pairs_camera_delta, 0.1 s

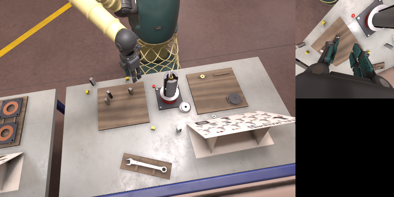R -73 -121 911, 6 46 88, 67 64 -38, 42. Base. Camera 993, -6 -45 -89

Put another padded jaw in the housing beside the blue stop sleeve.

position x=-50 y=-3 z=+22 rotation rx=+0.2 ry=-1.2 rz=-1.3 | base forward=+0 left=+0 turn_left=+0.0
